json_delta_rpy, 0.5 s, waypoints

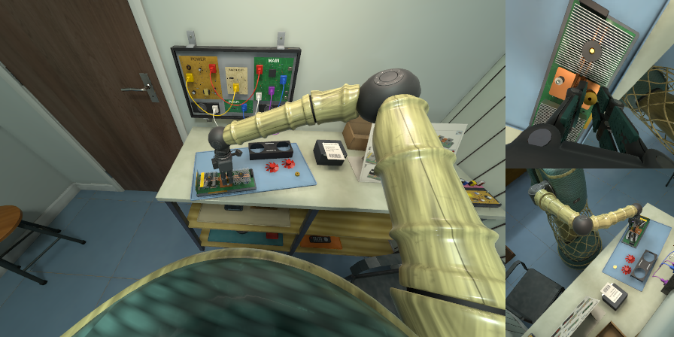R 568 270 71, -1 0 -100, -84 -55 0, 20. Camera 126 22 680, 65 18 -74, 27 -96 0

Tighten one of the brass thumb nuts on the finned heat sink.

{"arm": {"position": {"x": 0.2, "y": 0.0, "z": -0.2}, "rotation": {"roll": -0.6, "pitch": -0.4, "yaw": -60.5}, "grip": 0.16}}
